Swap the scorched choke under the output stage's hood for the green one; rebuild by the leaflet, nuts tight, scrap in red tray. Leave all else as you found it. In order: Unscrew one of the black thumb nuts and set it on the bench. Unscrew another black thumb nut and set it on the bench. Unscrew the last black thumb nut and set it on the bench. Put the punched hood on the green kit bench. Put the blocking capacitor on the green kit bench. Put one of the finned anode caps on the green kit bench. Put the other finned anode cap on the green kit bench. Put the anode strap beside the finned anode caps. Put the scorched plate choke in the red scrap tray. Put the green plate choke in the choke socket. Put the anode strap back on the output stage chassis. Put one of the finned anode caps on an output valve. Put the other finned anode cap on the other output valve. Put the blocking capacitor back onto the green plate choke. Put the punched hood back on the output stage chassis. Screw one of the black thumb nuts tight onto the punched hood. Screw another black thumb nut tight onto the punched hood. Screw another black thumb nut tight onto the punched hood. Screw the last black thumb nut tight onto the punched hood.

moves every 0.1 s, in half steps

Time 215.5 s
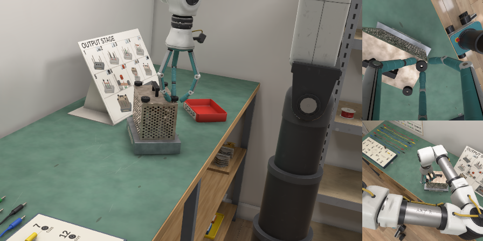C521 R501593547500600500506500400025t500480698i516509698m484509698e567507605

R500498497500632500500t500505499i494496498m507496498
R502498496500594500500t500509498i489494497m512492496
R502498499500552500500t500517494i479488492m522486491
Rt500517494i481489492m522484490
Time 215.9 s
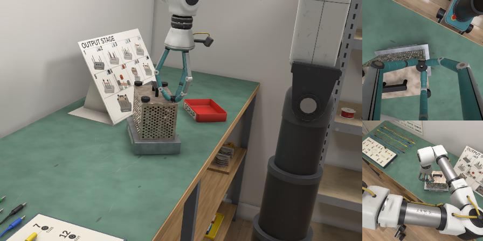C521 R501593547500600500456500410019t500483698i512506697m487512698e567509604

Rt500510497i490495496m513488494
Rt500510497i489494496m513486494
Rt500512496i487493494m516484492
Rt500514495i484492493m518482491
Rt500515495i482491493m519481490
R502498499502476499500
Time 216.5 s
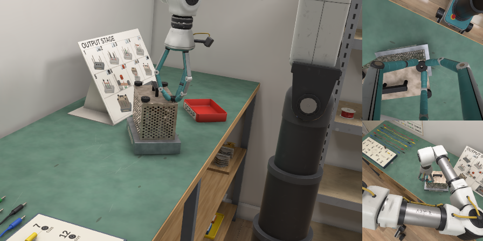C521 R502593547500600500455499411019t500483697i511506697m487512698e568509605

R502496499502434499500e500488503
R502496499500392500500
R502496499500370500500
R500498497500362500500t500512496i488493495m516484492
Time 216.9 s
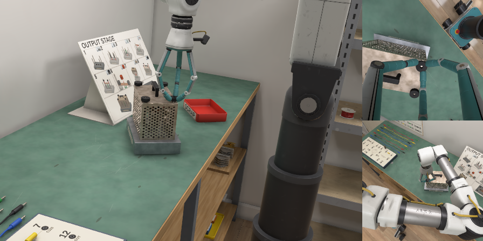C521 R502593547500600500503500400019t500483697i510508697m485509698e567507605

R500498497501362502500t500514496i487489494m521485491
R500498497500360500500t500516495i486488493m523486490e501484504
R500496497500360500500t500513496i490490495m519489492
R499496496500360500500t500515495i487489494m520487491
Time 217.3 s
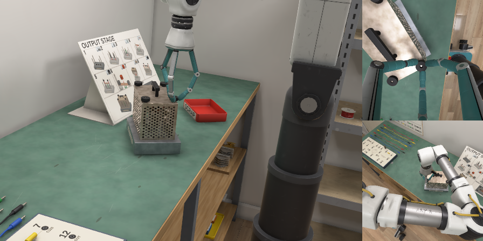C521 R502593547500600500575500433019t500482698i510507697m486508698e566505605

R501496494500360500500t500513496i489491495m517488492
R501498494500360500500t500511497i491492496m514490494
R501498494500360500500t500513496i488491495m516488493e500486503
R501498492500360500500t500516495i486489493m519487492
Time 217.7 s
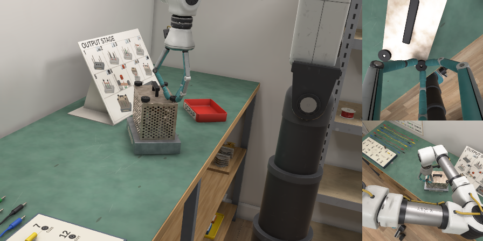C521 R501593548500600500600500508019t500482698i512507697m486509698e566504605

R501498492500360500500t500517494i484488492m520486491
R504496492500360500500
R504496492500360500500m518485491
R504496492499360498500e507486505
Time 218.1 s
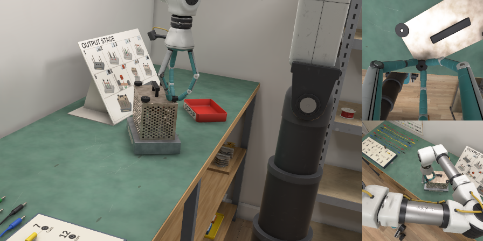C521 R501593548500600501563500578019t500482697i513506697m488509698e565502605

R504498492499360498500e504484505
R505498491499360498500
R507498492500360500500
R507496492500360500500
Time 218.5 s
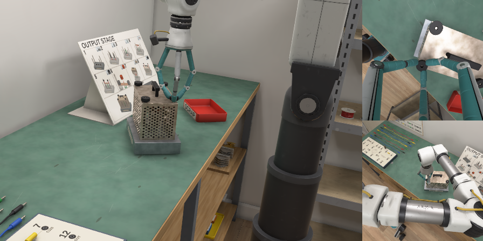C521 R501593547499600500486500599019t500483697i513507697m488510698e564500606

R508496494499362498500
R508498494500362497500
R508498494500360497500t500515495i482487491m517483491e503486503
R508498494502360499500e504484505
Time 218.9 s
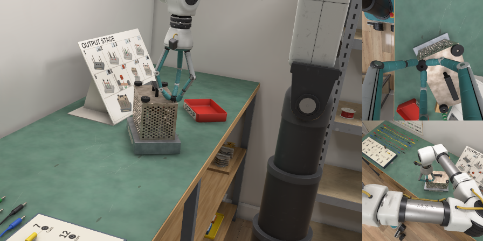C521 R501593547500600500419500558019t500483697i512507697m488510698e563499606

R509498495500360500500
R507496497500386500500
R509492498500428497500
Ri484487493m519483491
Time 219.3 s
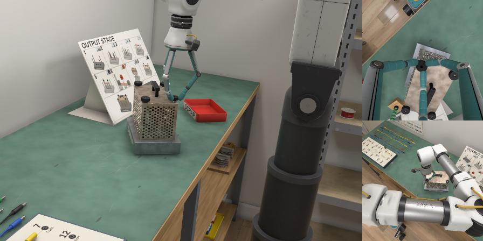C521 R501593547499600500400499494019t500483697i511507697m487510698e563497606

R506494498
hold
R506496498500500500500
hold
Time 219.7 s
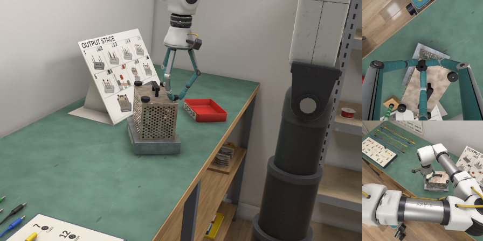C521 R501592547500600500401500490019t500483697i511507697m487510698e563497606

hold
R506472498
R506450495502508499500
R501442479502540499500i485486492
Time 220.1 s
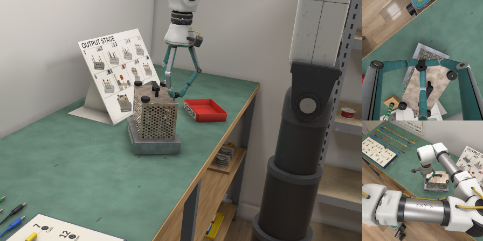C521 R501589547500600500401500490019t500482697i511506697m486508698e564496606

R495454458500578500500t500510498i493491497m512489495
R488472440500608500500e456500490
R486486432500624500500t500512497i492492496m513489494
R486494429500630500500t500516495i489491495m515489493
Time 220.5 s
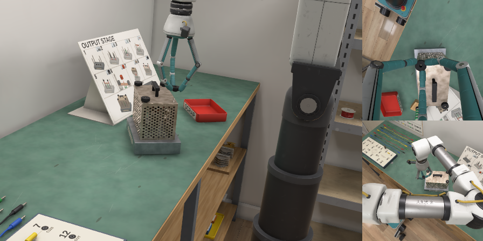C521 R500583539500600500409500541020t500480698i512505697m486508698e557495604

R486498429500632500500t500518494i486490493m517487492
R488498430500632500500t500519494i485489493m518486492
R485502430500632500500
R487518433500632500500
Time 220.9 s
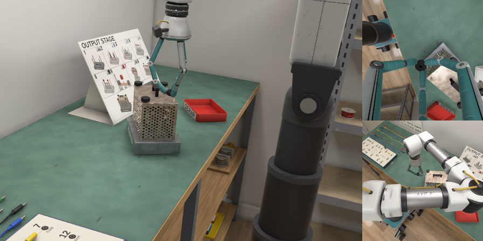C521 R497583528500600500463500593019t500480698i512505696m487508698e546500600

R488540438498628501500e458540470
R492576452498612501500e475554472
R496606467501590502500e488564476
R499628483500568500500e504570479
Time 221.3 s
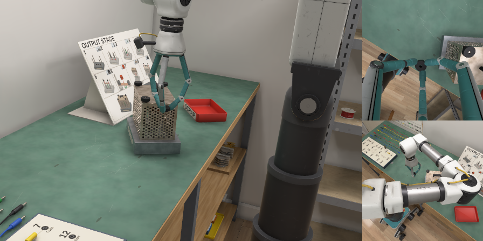C521 R495594519500600500529500596019t500480698i512505696m487508698e539509595

R501634492501552502500
R502636496500544503500
R503634497500540503500
R503620497500536503500
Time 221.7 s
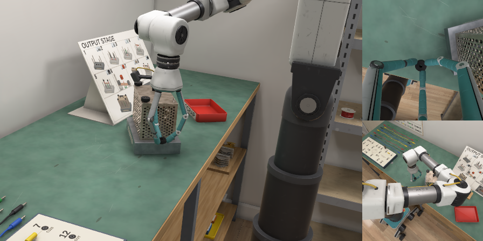C521 R495617518500600500556500583019t500481698i512505696m487508698e540521591

R503600497500530503500
R500574497
R502552499500510500500
R500528497t500513496i494493497m509490496
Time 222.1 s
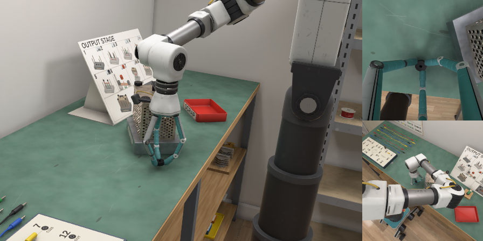C521 R495632518500600500566500575019t500481698i512505696m487508698e541528587

R502512496
hold
Rm510489495
hold
hold
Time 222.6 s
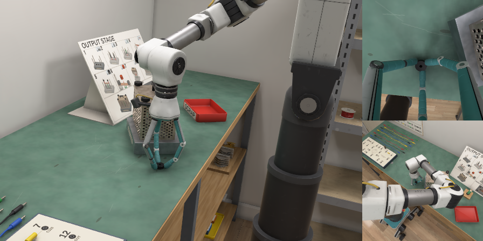C521 R495634518500600500567500575020t500480698i512505697m486508698e541529587

hold
hold
R500498500
hold
hold
R502498499
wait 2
R502498496500498500500t500507498i497497499m505495498
Rt500501500i500500501m500500501
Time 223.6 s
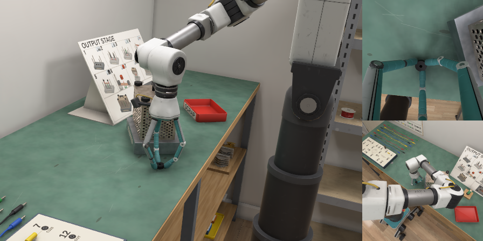C521 R495634518500600500566500575020t500480698i512505697m486508698e541529587

R500498497500496500500t500499500i501500500m499500500
Rt500498500i501500500m499500500
R502498499501496502500t500498500i502500499m498500499
R502494499t500498500i503501500m498501500
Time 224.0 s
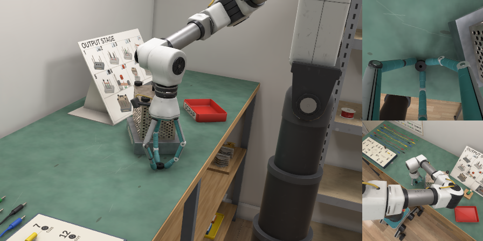C521 R495634518500600500565500576025t500478698i514506697m484509698e541529587

R503476497500502500500t500497500m498501500
R502452499500510500500t500498500i505504501m496502500
R500422497500528500500t500499501i505505502m496503501
R502398496500546500500t500499501i505505502m496503501e505464522
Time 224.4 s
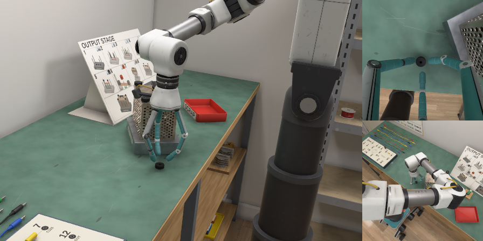C521 R495625518500600500571501570034t500475699i519510698m480512699e542527589

R502380496502560499500
R500372497502568499500
R500370497502570499500i501501500
R502370499500574500500t500501500i499500500m501499500
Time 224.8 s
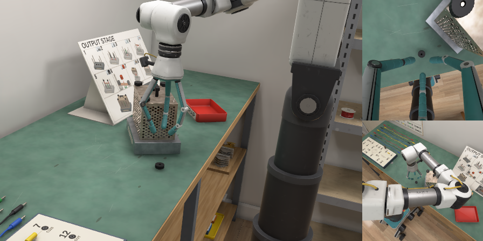C521 R495604518500600500593500538037t500475699i521512699m478513699e542520592

R498374504500584500500i500501500m500499500
R493384511500596500500m500500501
R486408524500610497500m499500500e508470517
R481436533500620497500
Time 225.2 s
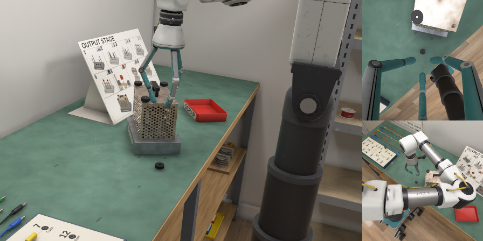C521 R493586521499600500598500482037t500476699i521513699m478512700e542515594

R476464540500626497500
R472482545500628500500
R472492548500630500500
R471498549501630502500
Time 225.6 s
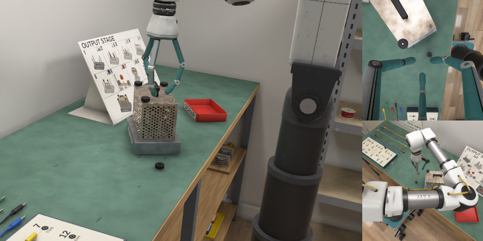C521 R489583529500600499559500419037t500476699i521513699m478512699e546514596

R471498549500628500500
R470498549500628500500e522500508
R472498548502624499500
R474500544503614500500
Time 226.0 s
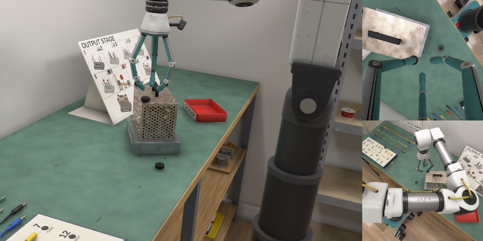C521 R484583538500600500490500401037t500476699i521513699m478512699e549515597

R479512532501588502500
R486522521501560502500
R495522509500532500500
hold
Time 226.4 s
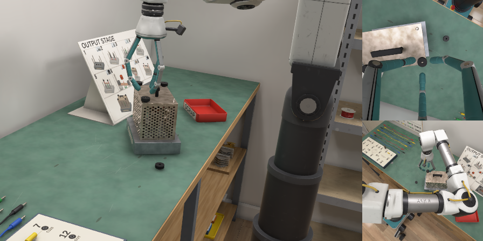C521 R481586542500600500456500410037t500476699i521513699m478512699e550517597

hold
R500498497
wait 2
R500514500
R500528500
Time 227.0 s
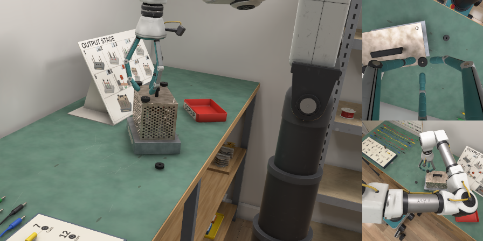C521 R481587543500600500456500410037t500476699i521513699m478512699e551517597

R500538500
R502534499
R500524497501502502500
R500514497t500503500i499499500m502499500
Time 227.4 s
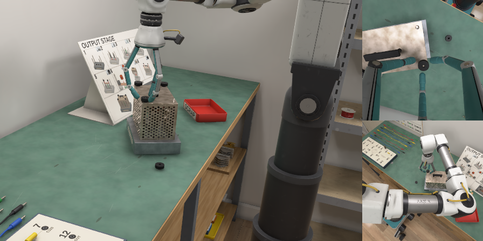C521 R481593543500600500456500410037t500476699i521513699m478512699e551519597

Rt500508500i494496500m507497500
R502500496500500500500t500503500i499499500m502499500
Rt500506498i491495498m509495498
Rt500502500i499499500m501499500
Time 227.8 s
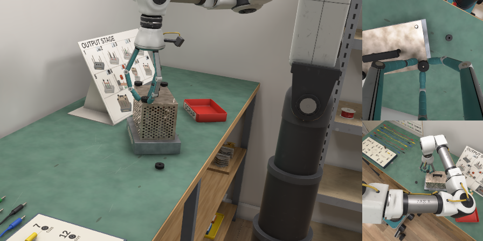C521 R481594543500600500455500411027t500481699i517510699m483510699e551520596

Rt500504501i497498501m503498501
R502498499t500498501i501500501m500501501
Rt500507497i489493496m513493496
Rt500516493i477487490m523487490
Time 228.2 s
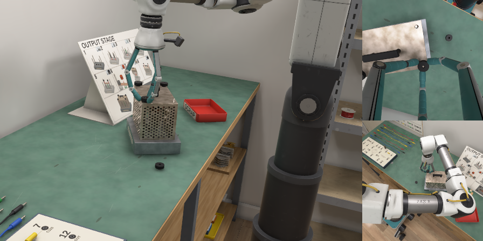C521 R481594543500600500455500411021t500485698i515508699m485508699e551520596

R503498497500476500500t500522491i470483486m530483485
R503498497500432500500m529484486
R503496497500392500500t500519493
R502496496500370500500i473481486m531487486
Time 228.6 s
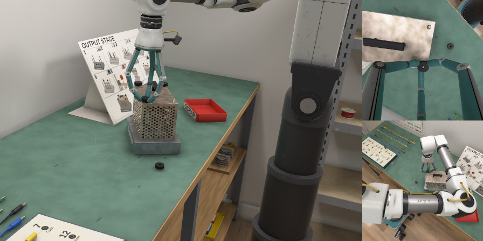C521 R481594543500600500494500400018t500486697i512510698m484504699e551519597

R500496497500364500500i475480487m532490486e496474508
R500496497500362500500m533491486
R503496497500362500500
R503496497501360502500
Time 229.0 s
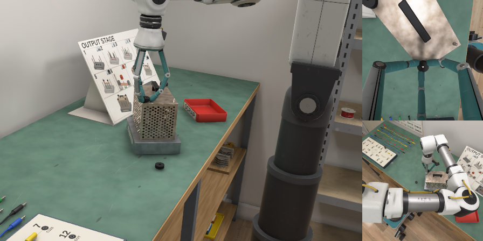C521 R480594543500600499567500426018t500486698i513509698m484505699e550515598

R505496496501360502500i475480487m533491486
R506496498503360500500
R506496498502362499500i476480487m533492486
R504496499502362499500
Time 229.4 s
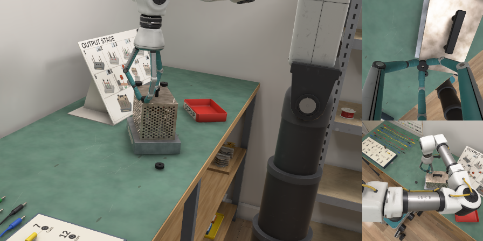C521 R480594542500600500600500498018t500485698i514507698m486506698e549513598

R506496501500362500500
R504496502500360500500i473483487m531491487
R505496503500360500500e501476507
R503496503502362499500i471485487m528490488
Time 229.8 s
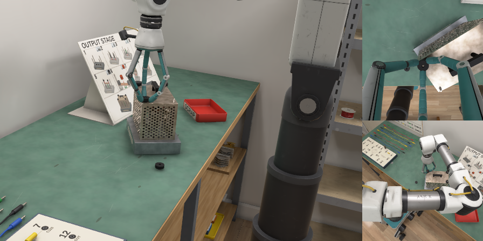C521 R481594542500600500570500571018t500485698i516505698m488508698e549510599

R503496503502362499500
R503496503500362500500i470486486m527489488
R503496503500362500500
R503496503500362500500
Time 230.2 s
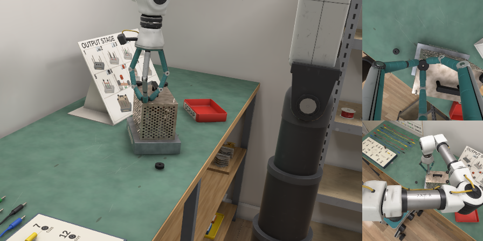C521 R481594542500600500497500600018t500485698i516506699m488508698e548507599

R501496502501360502500i469486486
R501496502500360500500
R500496500500360500500
R500496500500362500500i469487486m526488488e497482503
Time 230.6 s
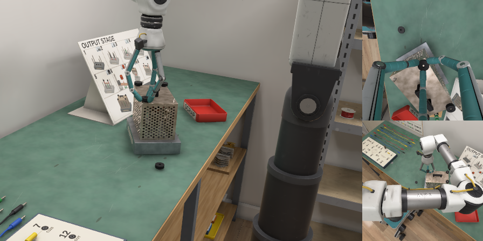C521 R481594543500600500425500567018t500485698i516506699m488508698e548506600

R500496500500362500500
R500496500501362502500
R500496500501384502500t500510497i484493494m514494495
R500496497501426502500t500499500i500499500m501500500
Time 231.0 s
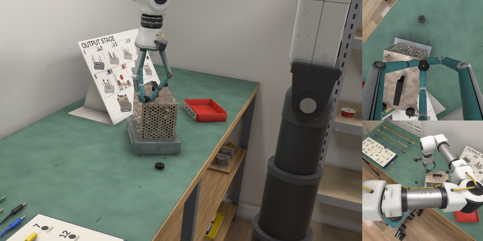C521 R481594543499600500400499499019t500486698i516508699m487508698e547503600

R500496497502466499500i501500500m499501500
Rt500498500i501500500m499501500
Rt500498500i501500500m499501500
Rt500497500i502500500m498501500
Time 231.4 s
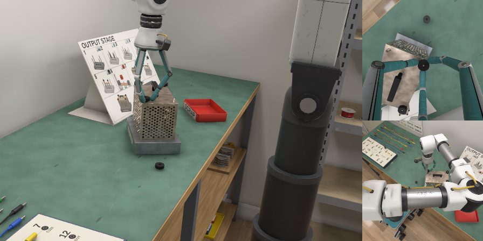C521 R481594543500600500401500490024t500483698i519509699m485509699e546503600

Rt500493501i505503500m494504500
Ri504504500m494503500
Rt500495501m495503500
R500498497500506500500t500497501m497501501
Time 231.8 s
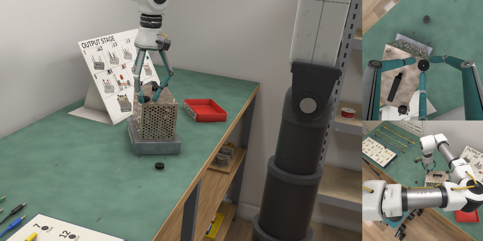C521 R481594543500600500400500490037t500476699i523512699m479513699e546503600

R503498497500544500500
R503498497500588500500
R503498497500622500500
R502498496501634502500
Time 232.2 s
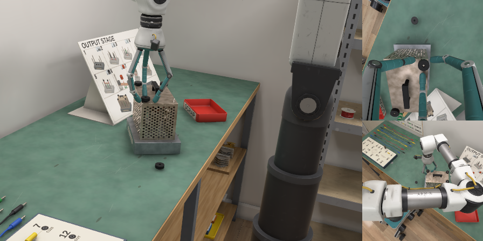C521 R481594543500600500408500538039t500474700i523512699m478513700e547504600

R500498497501638502500e510510502
R502498496500638500500
R500496497500638500500
R500498497500638500500
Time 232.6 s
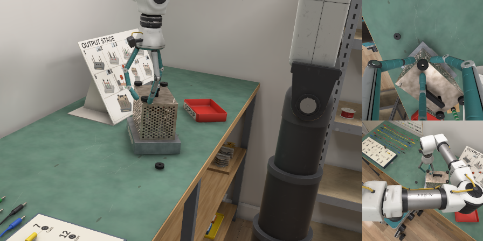C521 R481594543500600500464500593039t500474700i523513699m478513700e547506599

R502498496501640502500
R502498496501640502500e508508501
R502498496501640502500
R502498496500638500500
